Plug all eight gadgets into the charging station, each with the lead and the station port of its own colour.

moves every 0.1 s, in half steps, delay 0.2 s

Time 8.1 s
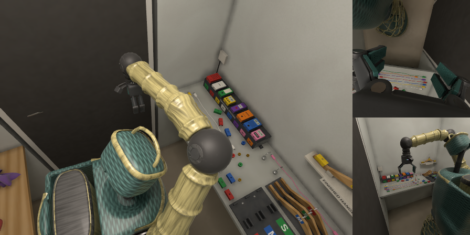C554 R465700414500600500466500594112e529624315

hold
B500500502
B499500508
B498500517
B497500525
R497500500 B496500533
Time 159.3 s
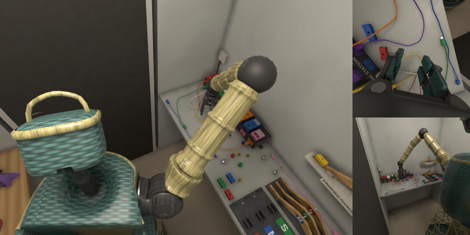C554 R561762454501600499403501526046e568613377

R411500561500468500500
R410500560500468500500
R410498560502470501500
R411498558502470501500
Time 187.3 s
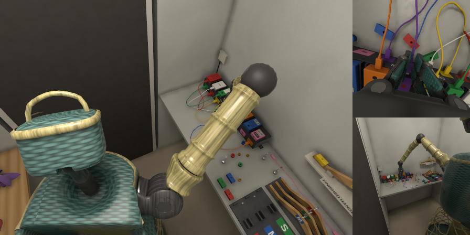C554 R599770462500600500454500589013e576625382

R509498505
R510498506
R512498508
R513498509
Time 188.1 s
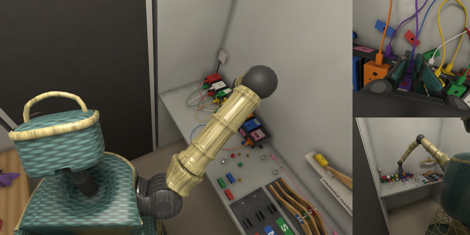C554 R601770463499600499454500589013e578627383

R496498499
hold
hold
hold
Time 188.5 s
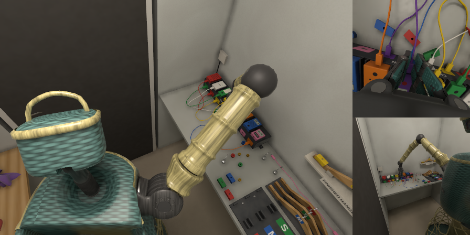C554 R601770463500600500454500589013e577626383

R497500500500500500517
R497498500
hold
hold
R500494497
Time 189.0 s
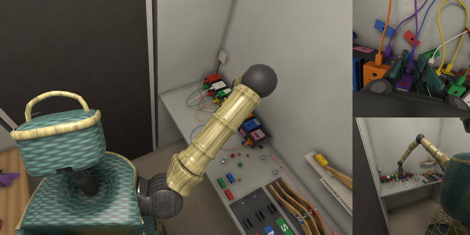C554 R601770463500600500454500589030e577626383

R500476500
R500456497500502500540
R502448479500512500540
R511456459500522500540e494462464
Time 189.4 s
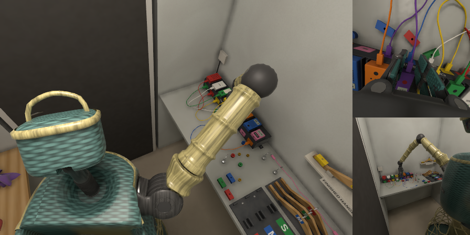C554 R601768463500600500454500589030e577625382

R523472451500530500527e497470466
R533486452500536500500e498480475
R536496454498536499500e500486482
R538496456498536499500e500488484
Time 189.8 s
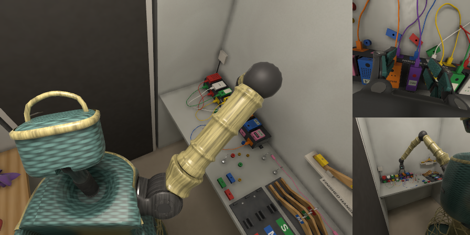C554 R604759456500600501467499594080e575617375

R539498454500536500500e500490487
R539498454500536500500e500490487
R540498456500536500500
R540500456498536499500
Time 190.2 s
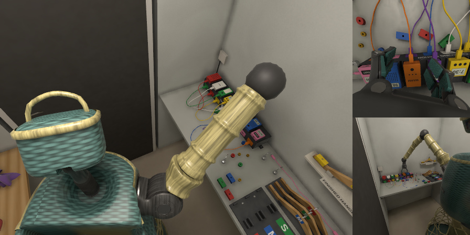C554 R612759447500600500494500600080e576614371

R539500454498536499500
R538498456500536500500
R539498454500536500500
R540500453500536500500
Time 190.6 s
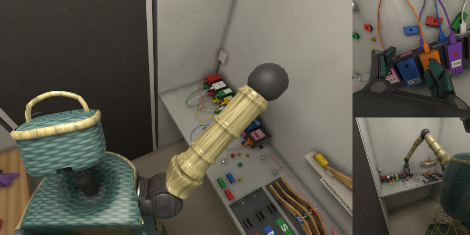C554 R621759437500600500521500598080e576613368

R539500454498536499500
R539498457498536499500e506500490
R540498456500536500500e509500487
R540498453500536500500e508500491
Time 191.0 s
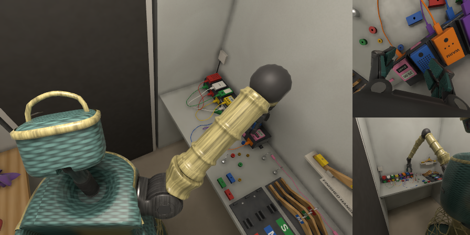C554 R630759427500600500547500589080e576612366

R539498454500536500500
R538498456498536499500
R538498456498536499500
R540500456500534500500
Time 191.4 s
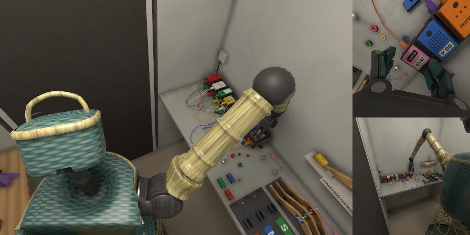C554 R639759417500600500569500572080e578611363

R542502454500532500500
R539502454500526500500
R527504468498516499500
R516504482
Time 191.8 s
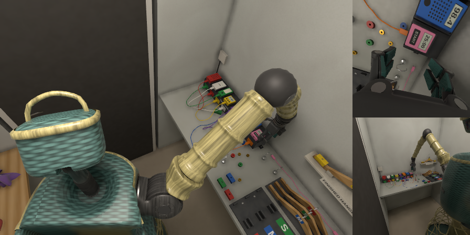C554 R648759408500600500585500552080e580612362

hold
hold
hold
hold
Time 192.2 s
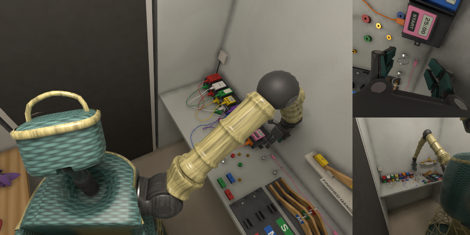C554 R652760403500600500589500546080e582613361

R502500494500500500460
R508502488500500500460
R516502482503500497460
R524502475504500495466e516500475
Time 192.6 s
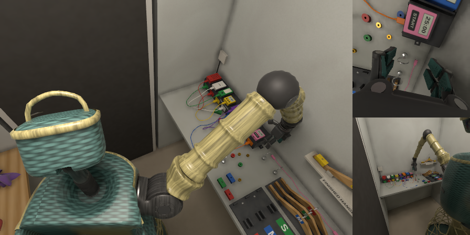C554 R653760402500600499589500546071e582613361

R531504466504500493500e520502467
R541508458505500491500e523504467
R543518458506500490500
R537528466505500491500
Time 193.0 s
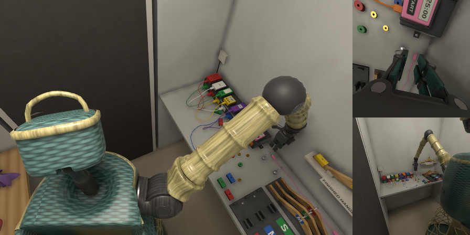C554 R659761396504600502589495546026e585614356

R525546479504500493500
R515554494
R507548498500500497500
R503532503
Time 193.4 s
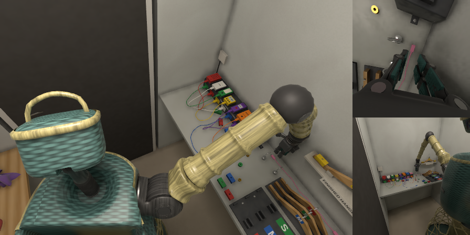C554 R666769390510599506588489546026e591617352

R497516500
R496502499
hold
hold
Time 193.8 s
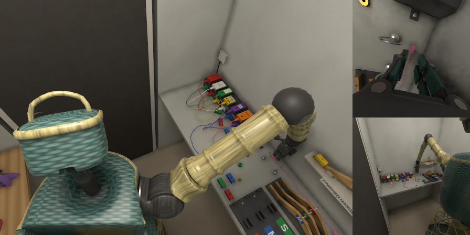C554 R667776390510599505588489546026e595622354

hold
hold
R492494501
R490494499
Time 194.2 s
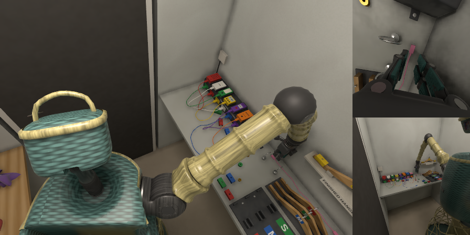C554 R667776390510599505588488546026e593621354

R492496501
hold
hold
hold
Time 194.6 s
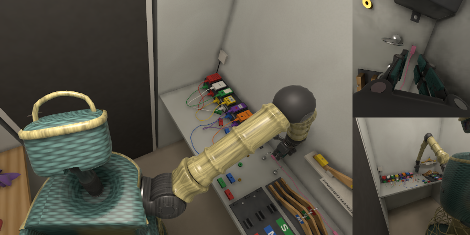C554 R666775390511599505588488546026e592620354

R504514501
R509526502
R510538501
R512544502
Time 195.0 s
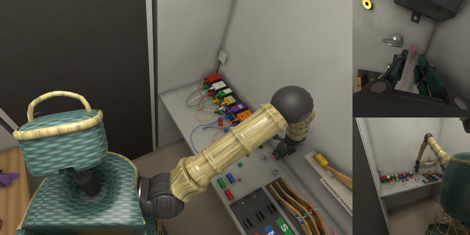C554 R666776391511599505588488546026e593621355

R509546502
R506542502e523530498
R500532503e521526497
R496524502e516522500
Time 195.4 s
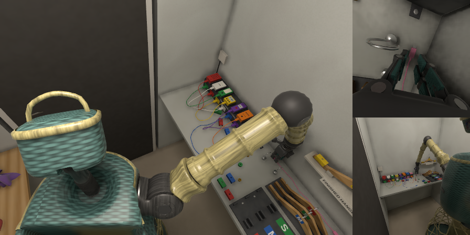C554 R668785391510599505588489546026e598629357

R494514500e512520505
R492508501e512520502
Re517524499
hold
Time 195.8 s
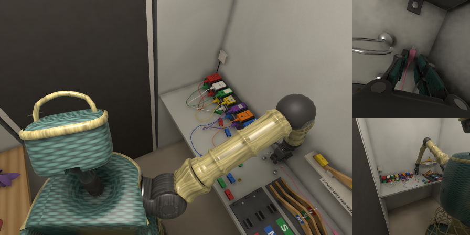C554 R669790391510599505588489546026e600631357

hold
hold
R502508501500500500474
R503508500
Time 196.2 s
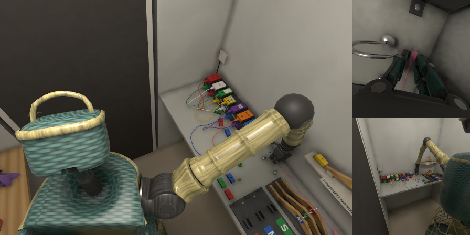C554 R668790391511599505588488546026e600632357

hold
hold
R504502498
R501486498
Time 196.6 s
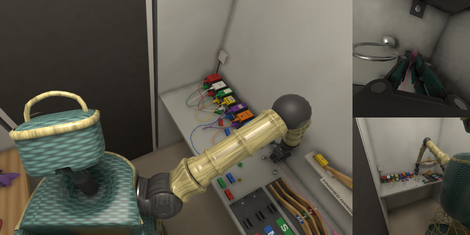C554 R668790392511599505588488546013e601633357

R497462497
R491428495
R484406497
R475394511
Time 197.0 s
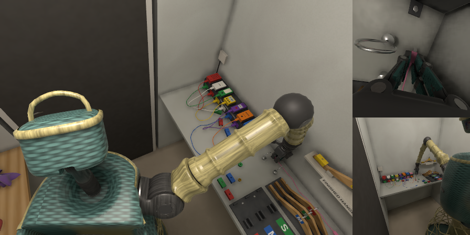C554 R669786391510599505588488546013e600631356

R465392526
R462390536
R464392540e467468496
R469390537e477474491
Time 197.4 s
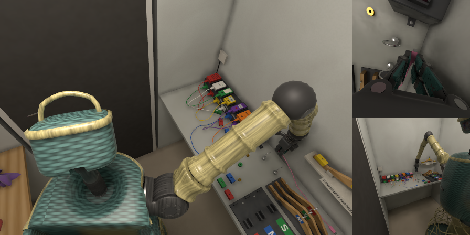C554 R666765394510599505588488546013e587615355

R475392529e481480492
R481394529e485484490
R488400527e488488492
R494404526e486490498
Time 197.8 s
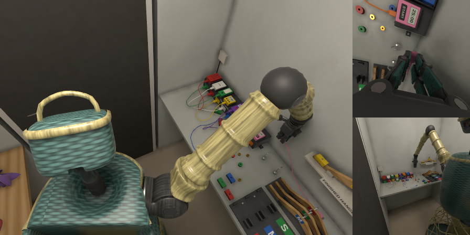C554 R660742401511599505588488546013e573602353

R498406524e470488517
R502408525e460486519
R504412527e451482521
R496406523e444482523
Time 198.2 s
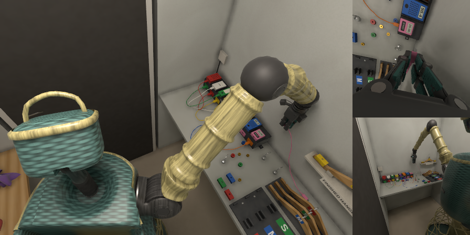C554 R655718407511599505588487546013e563596353

R485396521e448480511
R479402516e463482500
R481420510e471490509
R488440508e476500525
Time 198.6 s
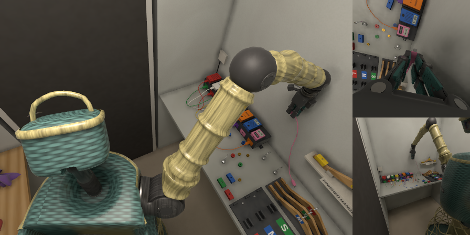C554 R656699412510599505588488546013e552591357

R494462508e485504521
R503472505e494502508
R509476502e496498499
R500470503e494496495
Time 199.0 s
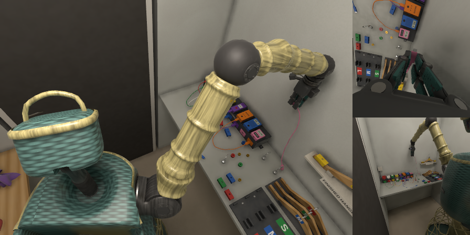C554 R652686414511599505588488546013e545590360

R490462505e491494495
R486460504e490496497
R487460502e494496498
R492458504e497498497
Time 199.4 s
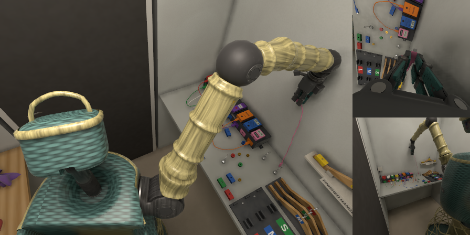C554 R654680415510599505588488546013e543589359

R498452506e495496496
R501438508e490494494
R494416510e485492493
R479406509e471494509
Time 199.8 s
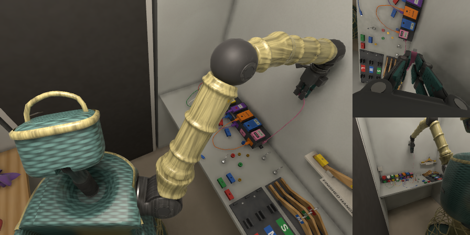C554 R652670416511599505588488546013e541588358

R468412507e461498522
R462438505499498502500e467498514
R460466500e476494501
R462490492496498507500e475490492
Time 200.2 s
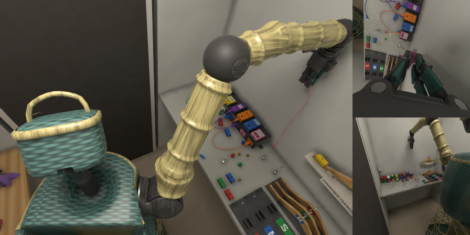C554 R648652418511599505588488546013e535586359

R454498490495496512500e473490495
R438498489495494512500e457496513
R422498489492494512500e446498520
R413498489491492513500e448494506
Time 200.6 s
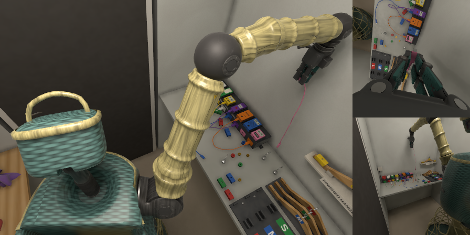C554 R639650416505600503587494549013e530584359

R408498485490492518500e444496510
R403500481490492521500e435500518
R394500483489490522500e435496508
R384498485488490521500
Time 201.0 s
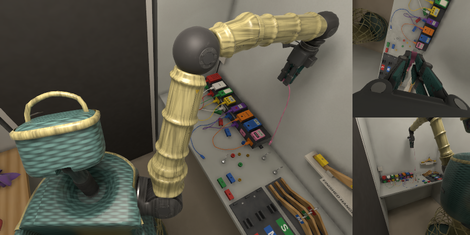C554 R620649413494600497584506554013e517583361

R384496483488490521500
R386496480489490522500
R391498481489490522500
R396498483491494516500
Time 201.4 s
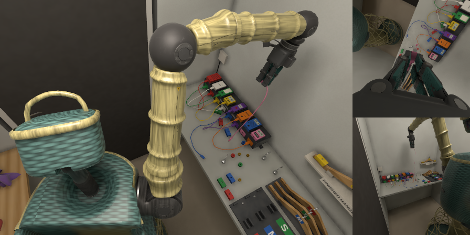C554 R596649410481597489578522558013e503582361

R402498485494496510500
R411498487
R421498488
R434500488499500502500
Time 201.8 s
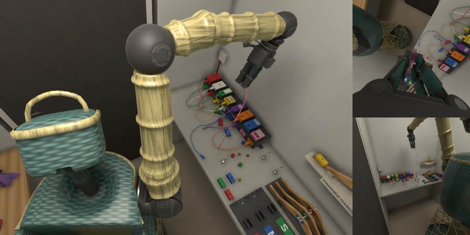C554 R574649406472594482573533560013e490581356

R444500492e466494466
R453500494e487486450
R462498492e500484448
R471498494e497490463
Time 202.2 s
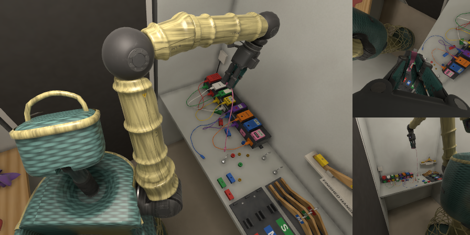C554 R561649405471594482572534560013e478580350

R479498498
R489500501
hold
hold
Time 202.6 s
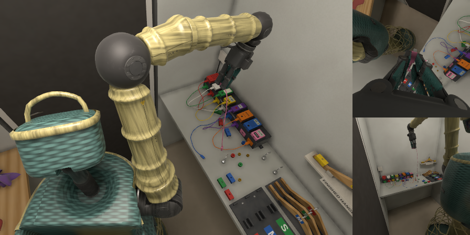C554 R555649403471594482572534560013e476578342

hold
R497498500
hold
R500500500
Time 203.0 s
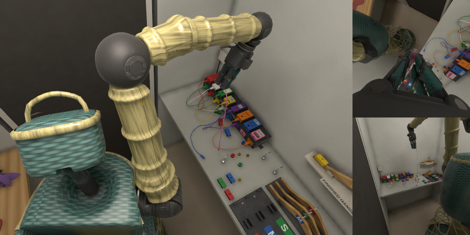C554 R555649403471594482572534560013e476578342

R503502500
R503502500
hold
hold
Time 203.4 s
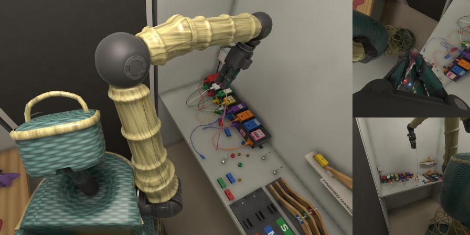C554 R555649403471594482572534560013e476578343

hold
hold
hold
hold
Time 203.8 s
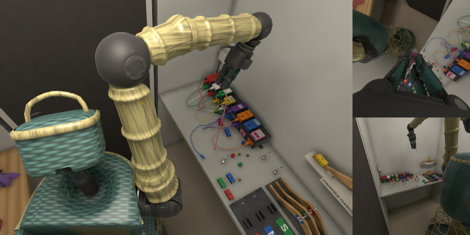C554 R555649403471594482572534560013e476578343

hold
hold
hold
hold
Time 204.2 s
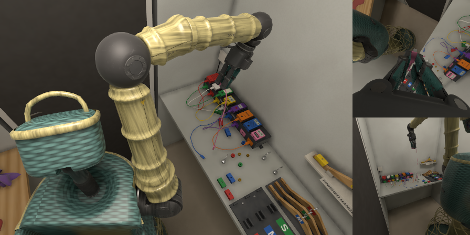C554 R555650403471594482572534560013e476578343

hold
hold
hold
hold
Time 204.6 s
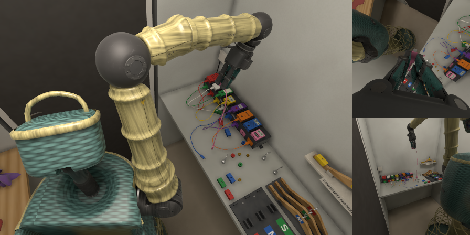C554 R555650403471594482572534560013e476578343

hold
R498522499
R499548502
R499576502500498503500
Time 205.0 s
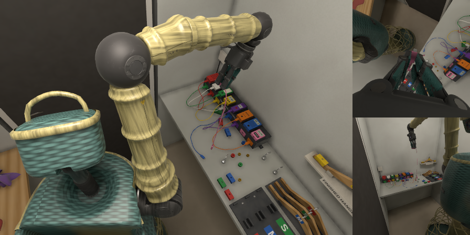C554 R555650403471594482572534560013e476578343

R499594504500496503500
R498606506502494501500
R494608510502494501500
R484598531504496498500
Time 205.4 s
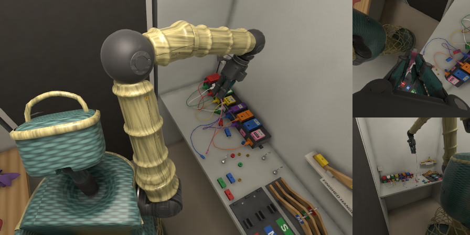C554 R555667404470593481571535561013e478579347

R476586556508500494500
R470576572508500491500
R467570579508500491500
R467570582508500491500
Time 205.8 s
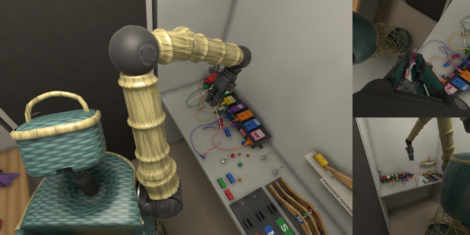C554 R552688412472594483570532564013e480582356

R467572579508500491500
R467574577508500491500
R468576575509500489500e496526541
R468578572509502489500e510518535
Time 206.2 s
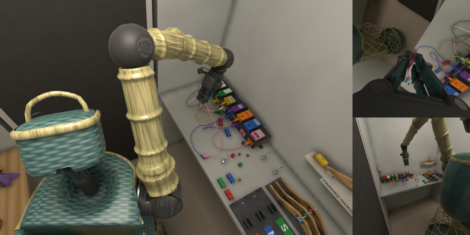C554 R545704429478597487571525566013e476589368

R469580571509502489500e502526541
R470582569509500489500e491534548
R467584569508500488500e508528543
R467580569508500488500e508530543
